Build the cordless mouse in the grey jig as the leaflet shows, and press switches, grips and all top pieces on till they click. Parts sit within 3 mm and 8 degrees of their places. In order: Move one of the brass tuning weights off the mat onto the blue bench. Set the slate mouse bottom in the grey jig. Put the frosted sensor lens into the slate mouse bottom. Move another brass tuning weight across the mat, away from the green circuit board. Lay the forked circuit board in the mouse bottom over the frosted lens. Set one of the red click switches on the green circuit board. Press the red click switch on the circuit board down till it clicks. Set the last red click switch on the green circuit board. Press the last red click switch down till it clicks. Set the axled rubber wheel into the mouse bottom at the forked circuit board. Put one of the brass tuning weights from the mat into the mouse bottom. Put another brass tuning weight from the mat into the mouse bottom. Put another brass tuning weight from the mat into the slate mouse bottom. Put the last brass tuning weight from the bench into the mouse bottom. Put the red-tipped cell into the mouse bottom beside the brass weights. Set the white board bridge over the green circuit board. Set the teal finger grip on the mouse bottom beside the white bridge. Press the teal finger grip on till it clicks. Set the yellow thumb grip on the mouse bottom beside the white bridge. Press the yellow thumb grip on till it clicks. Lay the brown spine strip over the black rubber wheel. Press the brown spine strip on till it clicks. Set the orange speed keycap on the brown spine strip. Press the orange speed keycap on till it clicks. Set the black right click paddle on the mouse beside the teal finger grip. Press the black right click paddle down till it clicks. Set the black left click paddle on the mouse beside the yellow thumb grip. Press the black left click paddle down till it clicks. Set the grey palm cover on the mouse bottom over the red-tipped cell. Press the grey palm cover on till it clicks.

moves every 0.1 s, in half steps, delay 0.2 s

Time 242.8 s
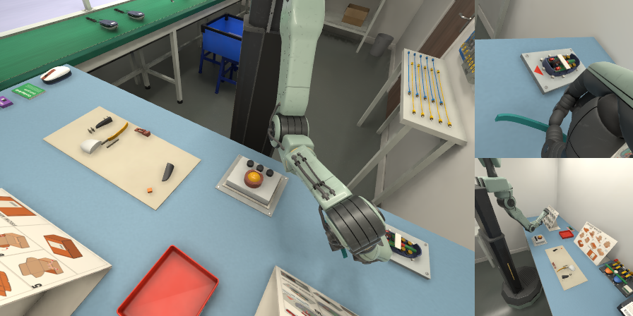C550 R587635299496600504599504511000t522547629i525563631m508553578r486551569e549603370

R610502517502460495500
R609502522502460493500
R608504524500460494500
R609504526500460496500
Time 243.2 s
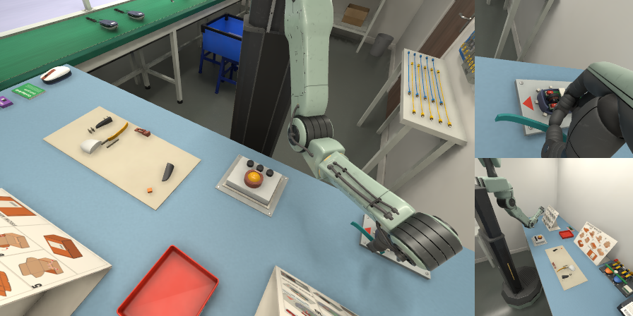C550 R612635303497600504591501542000t522547629i525563631m508553578r486551569e561597363

R607504532500460496500
R598508533502462495500
R569520523500472496500
R535526512501486497500
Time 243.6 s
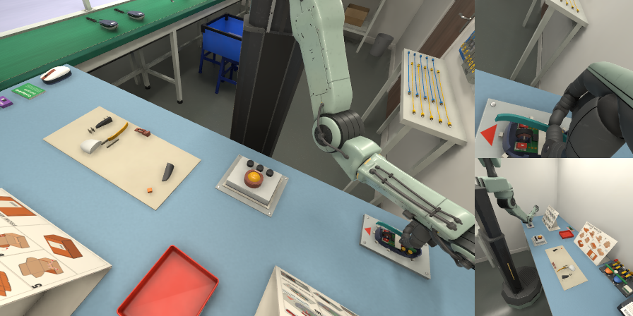C550 R633636308498600504576499565000t522547629i525563631m508553578r486551569e576589358

R510518505501496497500
hold
hold
R498500501
